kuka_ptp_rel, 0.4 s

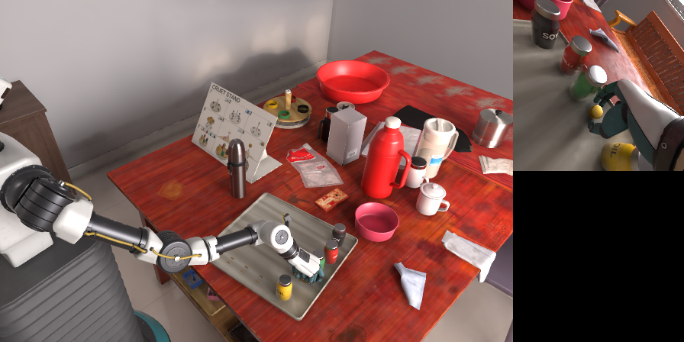R joints 37 28 43 -7 -57 55, 531 -589 25, 0 0 -100, 44 -90 0, 39, tips 15 20 124, 24 74 125, 6 73 125, -10 40 66, -21 39 59. Torso joints 341. Base. Camera -176 -959 1124, 59 49 -64, 63 -77 0

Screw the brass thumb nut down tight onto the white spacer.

PTP_REL {A1 0.08, A2 -0.04, A3 -0.18, A4 -0.21, A5 -0.19, A6 0.47}
GRIP(28.7)
SET_thumb({thumb_x 0.6, thumb_y 5.2, thumb_z -0.1})
SET_index({index_x 0.0, index_y -5.8, index_z 0.2})
SET_middle({middle_x 0.0, middle_y -5.0, middle_z 0.0})
